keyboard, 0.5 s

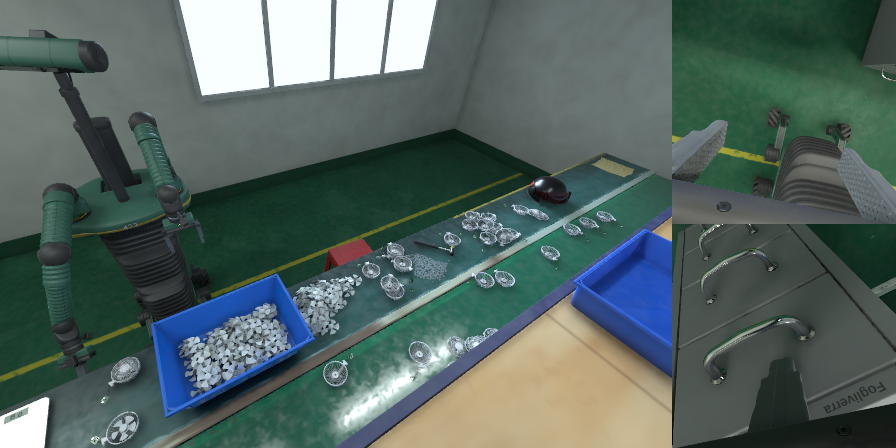R -964 1327 522, 34 77 -55, 92 -16 35, 0. L -607 928 939, 0 100 0, -85 0 -53, 110. Base. Camera 1432, 2 64 77, 100 -4 0

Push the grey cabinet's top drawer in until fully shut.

R> a4 r7 w8 i1
